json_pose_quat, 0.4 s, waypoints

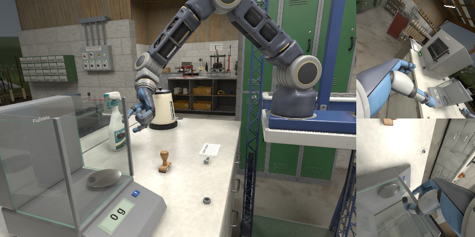R 548 -605 220, 76 -43 -49, 13 84 -53, 17, tips 12 19 104, 13 60 106, 5 37 62, -9 34 56. L 634 56 359, 1 -100 -5, -96 -3 28, 81, tips 13 10 103, 18 -89 104, 3 -89 105, -11 -90 102. Camera 1052 -281 396, -91 -32 -27, -32 95 -3
{"right": {"position": [0.548, -0.605, 0.220], "rotation": [0.422, -0.060, 0.861, -0.278], "gripper": 0.017, "thumb": [0.012, 0.019, 0.104], "index": [0.013, 0.060, 0.106], "middle": [0.005, 0.037, 0.062], "ring": [-0.009, 0.034, 0.056]}, "left": {"position": [0.634, 0.056, 0.359], "rotation": [0.548, 0.584, -0.430, 0.416], "gripper": 0.081, "thumb": [0.013, 0.010, 0.103], "index": [0.018, -0.089, 0.104], "middle": [0.003, -0.089, 0.105], "ring": [-0.011, -0.090, 0.102]}}

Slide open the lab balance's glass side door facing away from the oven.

{"right": {"position": [0.563, -0.612, 0.212], "rotation": [0.421, -0.056, 0.862, -0.277], "gripper": 0.016, "thumb": [0.012, 0.020, 0.104], "index": [0.013, 0.058, 0.106], "middle": [0.005, 0.037, 0.063], "ring": [-0.009, 0.034, 0.055]}, "left": {"rotation": [0.548, 0.584, -0.431, 0.417]}}
